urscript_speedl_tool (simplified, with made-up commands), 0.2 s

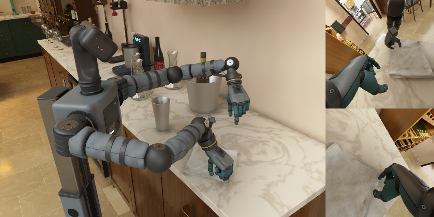R 169 696 807, -15 99 8, 88 17 -43, 21, tips 15 21 124, 15 71 125, 6 44 74, -10 40 66, -21 39 59. L 260 561 1000, -2 100 -1, -12 0 99, 35, tips 15 -12 124, 15 -82 125, 7 -44 74, -10 -40 66, -22 -39 59. Camera 716, -3 45 89, 100 6 0

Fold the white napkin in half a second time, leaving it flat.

right: speedl(in_tool([0.004, 0.019, -0.003, 0.00, 0.00, 0.00]), a=5)
right: rq_move(197)
right: set_thumb([0.000, 0.000, 0.000])
right: set_index([0.000, 0.000, 0.000])
right: set_middle([0.000, 0.000, 0.000])
right: set_ring([0.000, 0.000, 0.000])
right: set_little([0.000, 0.000, 0.000])
left: speedl(in_tool([0.000, 0.000, 0.000, 0.00, 0.00, 0.00]), a=5)
left: rq_move(159)
left: set_thumb([0.000, 0.000, 0.000])
left: set_index([0.000, 0.000, 0.000])
left: set_middle([0.000, 0.000, 0.000])
left: set_ring([0.000, 0.000, 0.000])
left: set_little([0.000, 0.000, 0.000])
